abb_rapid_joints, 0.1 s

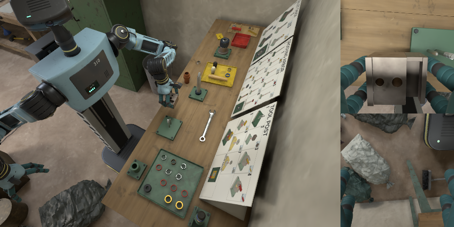R joints -64 26 89 140 -98 115 75, 123 -481 1017, 0 0 -100, 0 100 0, 112, tips 19 -66 131, 19 66 131, -19 66 131, -19 -66 131. L joints 45 42 -45 130 -123 116 -17, 400 162 996, 20 4 -98, 15 -99 -1, 59, tips 19 38 131, 19 -38 131, -19 -38 131, -19 38 131. Torso joints 730. Base. Camera 762 -308 1741, -35 44 -83, 85 52 -9
T_ROB_R: MoveAbsJ [-63.6,26.0,88.7,140.4,-97.6,114.8,75.0], vmax, fine, tool0;
T_ROB_R: g_MoveTo 111.7;
T_ROB_R: Set_thumb [18.6,-66.0,131.1];
T_ROB_R: Set_index [18.6,65.9,131.1];
T_ROB_R: Set_middle [-18.6,65.9,131.1];
T_ROB_R: Set_ring [-18.6,-65.9,131.1];
T_ROB_L: MoveAbsJ [44.8,41.5,-45.0,130.3,-122.5,115.7,-16.7], vmax, fine, tool0;
T_ROB_L: g_MoveTo 59.4;
T_ROB_L: Set_thumb [18.5,37.6,130.6];
T_ROB_L: Set_index [18.6,-37.9,130.9];
T_ROB_L: Set_middle [-18.6,-38.0,130.9];
T_ROB_L: Set_ring [-18.6,37.6,131.0];
Set_torso [730.4];
Set_base [0.0,0.0,0.0];

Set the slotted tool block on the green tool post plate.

T_ROB_R: MoveAbsJ [-63.6,25.9,88.6,140.3,-97.7,114.7,74.8], vmax, fine, tool0;
T_ROB_R: Set_thumb [18.6,-65.8,131.2];
T_ROB_R: Set_index [18.6,65.7,131.2];
T_ROB_R: Set_middle [-18.6,65.7,131.2];
T_ROB_R: Set_ring [-18.6,-65.7,131.2];
T_ROB_L: MoveAbsJ [51.2,31.5,-54.1,125.6,-124.3,116.2,-11.0], vmax, fine, tool0;
T_ROB_L: g_MoveTo 44.2;
T_ROB_L: Set_thumb [18.6,15.0,126.1];
T_ROB_L: Set_index [18.6,-0.4,119.9];
T_ROB_L: Set_middle [-18.6,-1.4,120.4];
T_ROB_L: Set_ring [-18.6,0.0,119.5];
